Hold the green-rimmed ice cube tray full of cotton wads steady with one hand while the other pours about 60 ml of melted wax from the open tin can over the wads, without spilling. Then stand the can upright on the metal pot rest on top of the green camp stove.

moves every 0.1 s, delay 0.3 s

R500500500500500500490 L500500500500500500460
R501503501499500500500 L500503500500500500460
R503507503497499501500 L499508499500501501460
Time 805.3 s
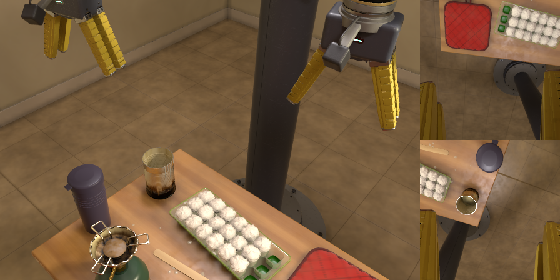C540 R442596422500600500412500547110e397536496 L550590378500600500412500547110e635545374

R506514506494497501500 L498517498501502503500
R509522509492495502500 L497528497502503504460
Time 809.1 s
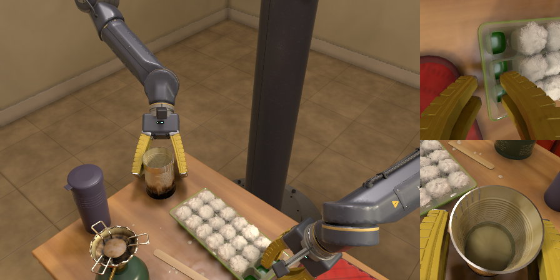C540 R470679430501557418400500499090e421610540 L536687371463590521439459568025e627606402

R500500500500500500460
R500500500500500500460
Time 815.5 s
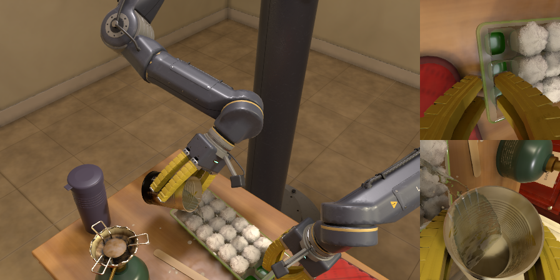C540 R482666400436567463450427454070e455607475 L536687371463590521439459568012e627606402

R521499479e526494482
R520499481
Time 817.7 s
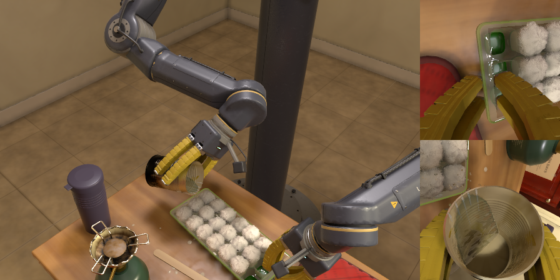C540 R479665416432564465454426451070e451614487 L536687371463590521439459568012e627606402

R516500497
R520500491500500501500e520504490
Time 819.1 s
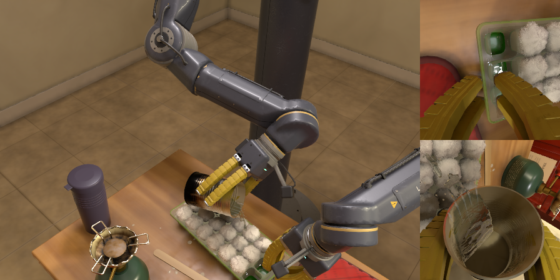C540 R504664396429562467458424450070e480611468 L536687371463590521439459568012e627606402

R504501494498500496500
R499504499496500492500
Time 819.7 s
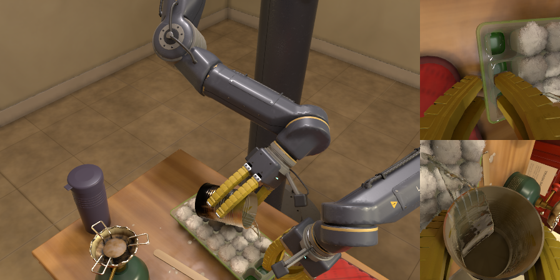C540 R508666391435567464451426454070e481608465 L536687371463590521439459568012e627606402

R495496502494500489500e473496506
R497497501496500492500
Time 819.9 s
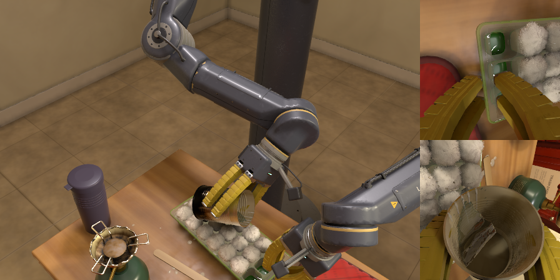C540 R506666392443571460442430458070e473608468 L536687371463590521439459568012e627606402

R498498500
hold
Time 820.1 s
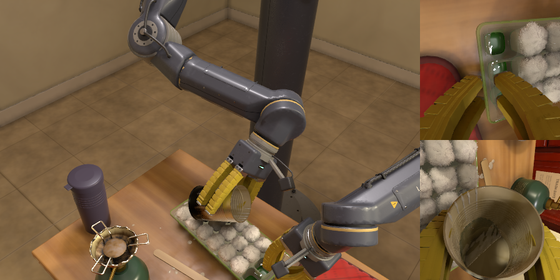C540 R505665393449574456436433462070e466607469 L536687371463590521439459568012e627606402

hold
hold
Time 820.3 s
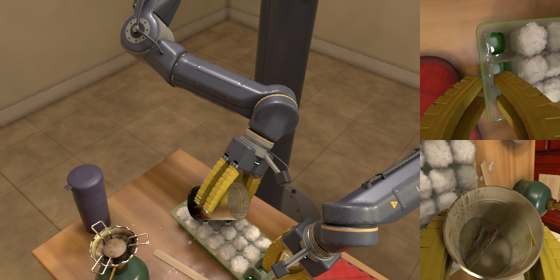C540 R505665393452575455434435463070e464607470 L536687371463590521439459568012e627606402

hold
hold
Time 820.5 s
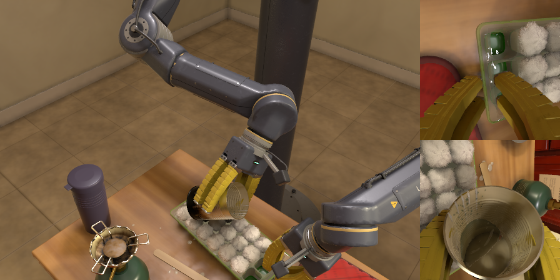C540 R504665393452575455434435463070e464607470 L536687371463590521439459568012e627606402

hold
hold
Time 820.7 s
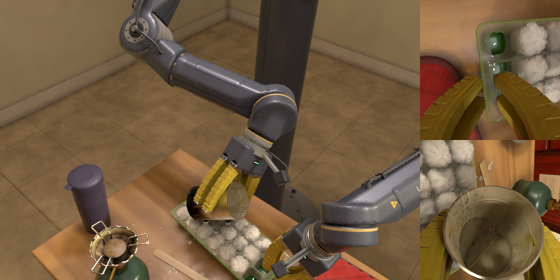C540 R504665393452575455434435463070e464607470 L536687371463590521439459568012e627606402

hold
hold
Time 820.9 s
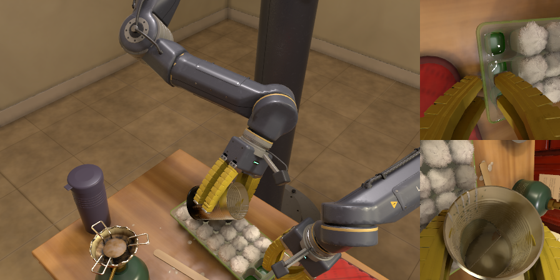C540 R505665393452575455434435463070e464607470 L536687371463590521439459568012e627606402

hold
hold
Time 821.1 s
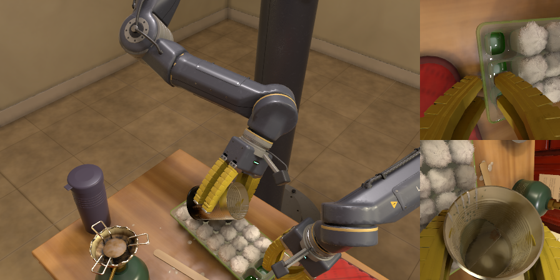C540 R505665393452575455434435463070e464607470 L536687371463590521439459568012e627606402

hold
hold
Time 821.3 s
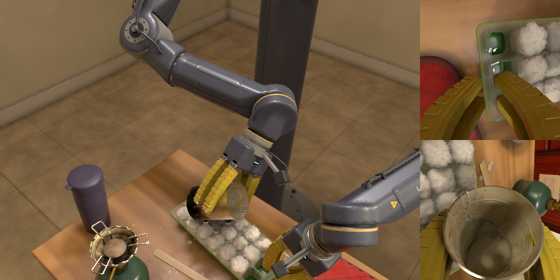C540 R505665393452575455434435463070e464607470 L536687371463590521439459568012e627606402

hold
hold
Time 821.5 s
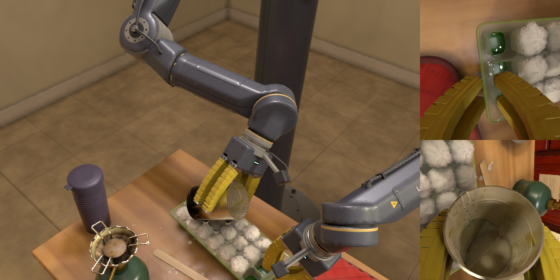C540 R505665393452575455434435463070e464607470 L536687371463590521439459568012e627606402

hold
hold
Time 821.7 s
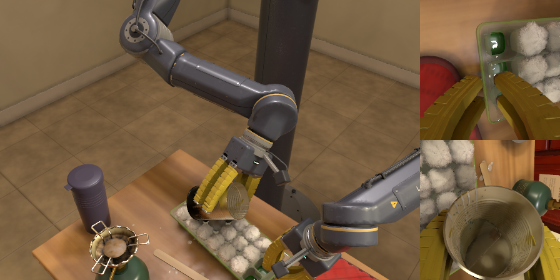C540 R505665393452575455434435463070e464607470 L536687371463590521439459568012e627606402

hold
hold
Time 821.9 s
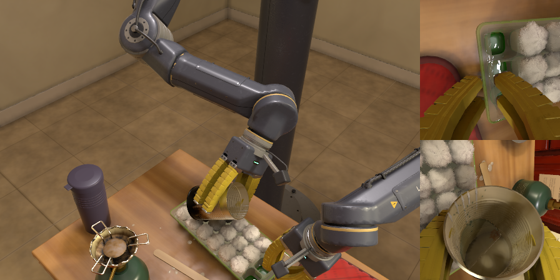C540 R505665393452575455434435463070e464607470 L536687371463590521439459568012e627606402

hold
hold
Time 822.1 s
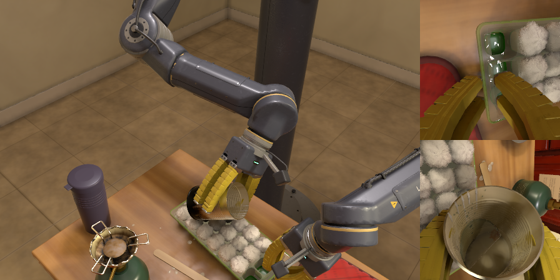C540 R505665393452575455434435463070e464607470 L536687371463590521439459568012e627606402

R499497499499500498500
R497493498498500496500
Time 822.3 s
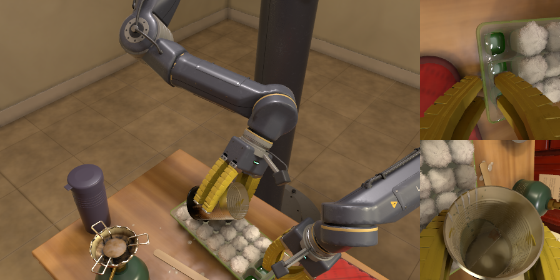C540 R505665393452575455434435463070e464607470 L536687371463590521439459568012e627606402

R493486495496501494500
R491481493494502491500
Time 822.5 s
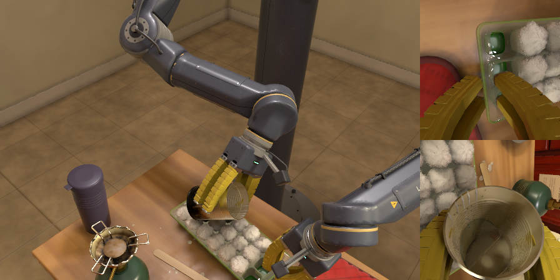C540 R504664393453575454433435463070e464607470 L536687371463590521439459568012e627606402

R488476491492502488500
R486472490491502486500e468487507
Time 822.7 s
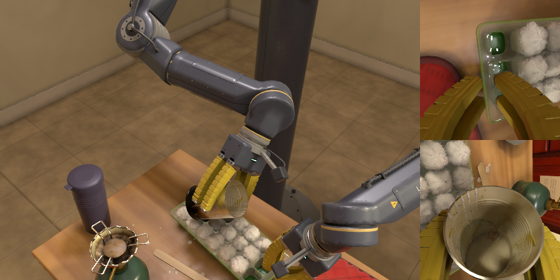C540 R503661392456576452430437465070e460606471 L536687371463590521439459568012e627606402

R486470490491502485500e467486507
R486470490491503485500e470488509
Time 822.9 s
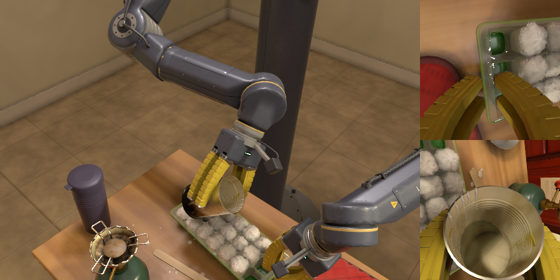C540 R501656390462577448424442470070e455604472 L536687371463590521439459568012e627606402

R486472489490503485500e472489511
R485474488490502485500
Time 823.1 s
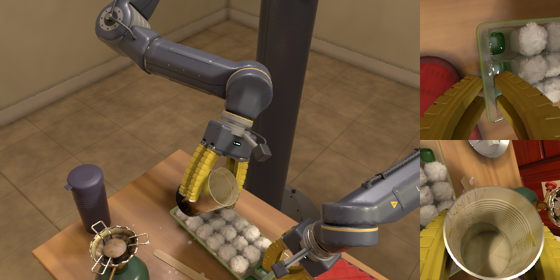C540 R498650388470577444417449475070e447601474 L536687371462590521439459568012e627606402

R483476487490502485500
R481478486490502485500
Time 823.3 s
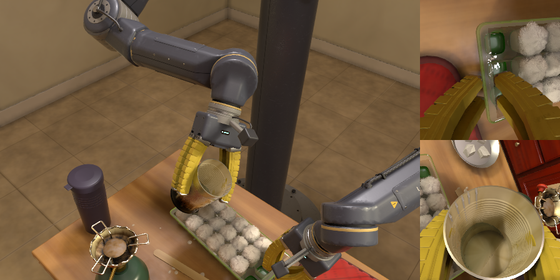C540 R495643385477576439412457481070e441598476 L536687371462590521439459568012e627606402

R476482483491502486500
R470484478492502488500
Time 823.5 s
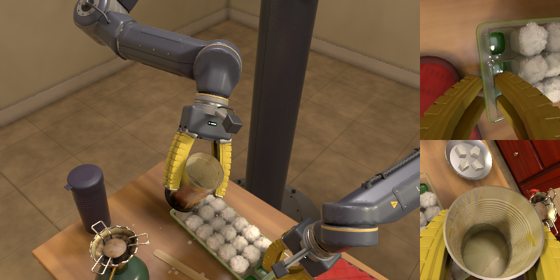C540 R491638382484573434407467485070e436597479 L536687371462590521439459568012e627606402

R465489475492502489500e480488510
R461495473493502490500
